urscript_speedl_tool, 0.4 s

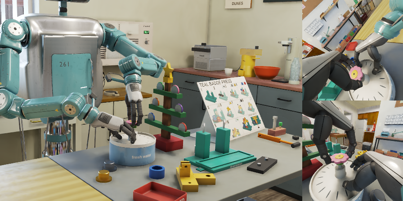R -79 397 1344, 46 75 47, 80 -12 -59, 48, tips 16 16 124, 21 79 125, 4 81 126. L -56 340 1374, 0 100 0, -33 0 94, 46, tips 16 -16 125, 22 -77 125, 4 -77 125. Base. Camera 488, 1 19 98, 100 -3 0

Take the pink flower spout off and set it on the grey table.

speedl(in_tool([0.000, 0.000, 0.000, 0.00, 0.00, 0.00]), a=5) # right
rq_move(113) # right
set_thumb([-0.003, -0.005, -0.001]) # right
set_index([0.000, 0.000, 0.000]) # right
set_middle([0.001, -0.004, 0.000]) # right
speedl(in_tool([-0.014, 0.042, -0.027, 0.01, 0.00, -0.03]), a=5) # left
rq_move(171) # left
set_thumb([0.000, 0.000, 0.000]) # left
set_index([0.000, 0.000, 0.000]) # left
set_middle([0.000, 0.000, 0.000]) # left
set_base([0.000, 0.000, 0.000])
